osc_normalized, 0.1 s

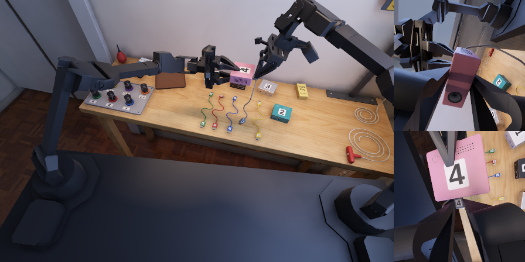R 394 -134 269, -12 30 -95, 97 -15 -17, 13. L 411 -67 255, -20 -98 5, -4 -5 -100, 29. Camera -136 7 695, 56 6 -82, 10 -99 0

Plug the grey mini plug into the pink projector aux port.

[-0.006, -0.003, -0.002, -0.010, 0.002, 0.003, 0.90, -0.006, -0.003, -0.002, 0.000, 0.000, 0.000, 0.44]
